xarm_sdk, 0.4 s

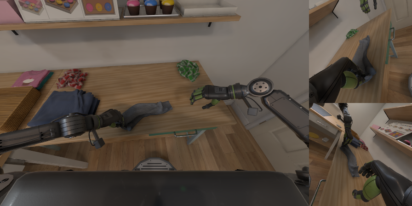R 389 -222 993, 9 29 -95, 27 91 31, 52, tips 15 13 124, 21 80 125, 4 81 126, -12 81 122, -28 82 109. L 319 179 909, 9 -6 -99, -75 66 -11, 0, tips 15 -42 125, 22 -53 126, 2 -49 127, -13 -47 122, -27 -49 109. Base. Head 0 54. Camera 94 0 1420, 58 0 -81, 0 -100 0
right.set_servo_cartesian([388.9, -222.3, 993.5, 162.1, 0.4, 163.1])
right.set_gripper_position(463)
right.move_thumb(14.8, 13.1, 124.5)
right.move_index(21.3, 80.2, 125.4)
right.move_middle(3.7, 80.6, 125.6)
right.move_ring(-12.4, 81.0, 121.8)
right.move_little(-27.8, 82.5, 109.0)
left.set_servo_cartesian([319.1, 179.3, 908.9, -173.7, 0.8, -131.2])
left.set_gripper_position(0)
left.move_thumb(14.7, -42.3, 124.6)
left.move_index(22.4, -52.7, 126.4)
left.move_middle(1.5, -49.4, 126.6)
left.move_ring(-12.8, -46.5, 121.6)
left.move_little(-27.4, -48.9, 109.4)
base.move(0.0, 0.0, 0.0)
head.move(-0.1, 54.4)

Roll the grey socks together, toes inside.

right.set_servo_cartesian([389.9, -221.6, 993.3, 162.1, 0.4, 163.1])
right.set_gripper_position(460)
right.move_thumb(15.5, 13.3, 124.8)
right.move_index(21.7, 79.9, 125.9)
right.move_middle(3.7, 80.8, 125.7)
right.move_ring(-12.1, 81.1, 121.7)
right.move_little(-28.0, 81.9, 109.5)
left.set_servo_cartesian([325.9, 183.1, 908.8, -173.7, 0.8, -131.2])
left.move_thumb(19.1, -77.2, 106.0)
left.move_index(18.8, -31.3, 115.9)
left.move_middle(5.4, -36.7, 119.4)
left.move_little(-27.5, -48.8, 109.4)
base.move(-4.2, -2.2, 0.0)
head.move(0.1, 54.3)
